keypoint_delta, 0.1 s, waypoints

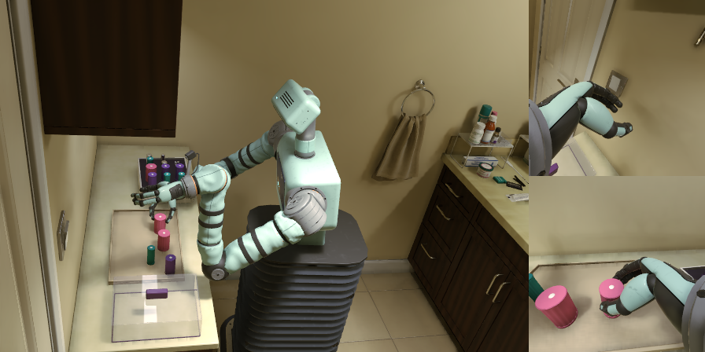R -206 1101 1385, -15 71 -69, -98 0 22, 37, tips 12 13 105, 18 62 105, 4 63 105. L -220 801 1104, -92 33 21, 26 10 96, 31, tips 13 -17 104, 18 -61 105, 4 -61 105. Base. Camera 2013, 8 53 84, 99 -14 0

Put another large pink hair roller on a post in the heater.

R502501501481500503512499497t500502500i499497500m500498500 L500500501499499496501500505t500500500i500500500m500500500 B500500500
